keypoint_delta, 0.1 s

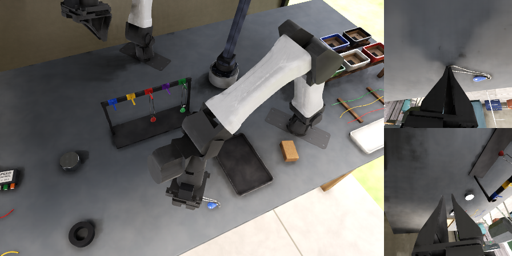R -221 451 610, -11 95 -31, 81 -9 -58, 14. L 25 644 246, -7 95 -32, 97 0 -23, 2. Camera 658, 4 82 57, 100 -5 0

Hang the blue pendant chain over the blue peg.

R500500500500500500500500500 L502499500499501502508502500
